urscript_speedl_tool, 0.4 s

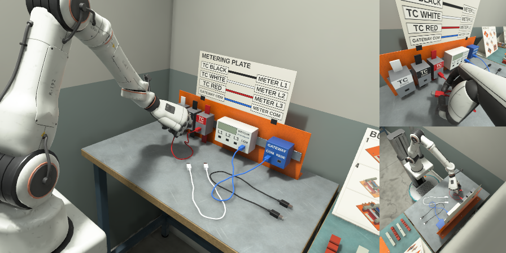R -18 508 1056, 6 86 50, 99 -1 -11, 2, tips 25 49 155, 26 81 157, 9 64 89, -15 61 80, -31 60 72. Base. Camera 596, 3 42 91, 100 -8 0

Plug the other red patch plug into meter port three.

speedl(in_tool([-0.082, 0.137, -0.061, -0.33, -0.01, 0.61]), a=5)
rq_move(255)
set_thumb([0.000, 0.000, 0.000])
set_index([0.000, 0.000, 0.000])
set_middle([0.000, 0.000, 0.000])
set_ring([0.000, 0.000, 0.000])
set_little([0.000, 0.000, 0.000])
set_base([0.000, 0.000, 0.000])
